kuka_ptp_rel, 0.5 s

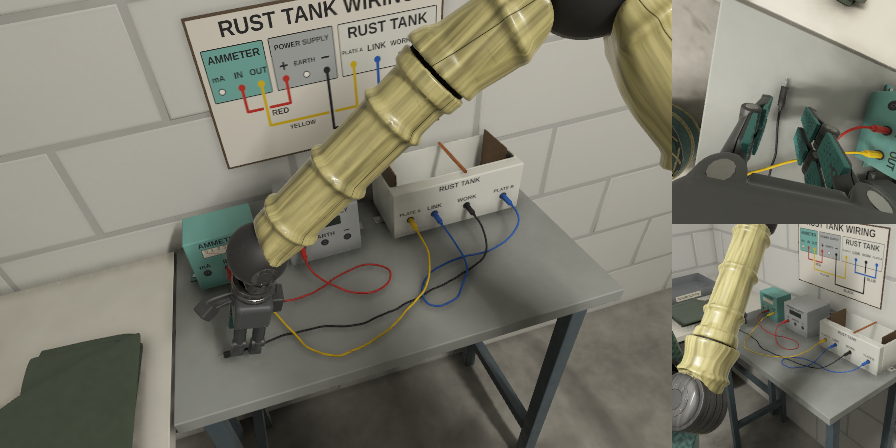R joints 135 -4 42 100 -55 -30 7, 726 198 874, 30 20 -93, 90 -39 21, 41. Torso joints 498. Camera 202 278 1503, 67 -37 -64, -56 -82 -11

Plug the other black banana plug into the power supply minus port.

PTP_REL {A1 -6.15, A2 0.56, A3 4.13, A4 -7.97, A5 6.26, A6 -14.23, A7 -8.71}
GRIP(23.9)
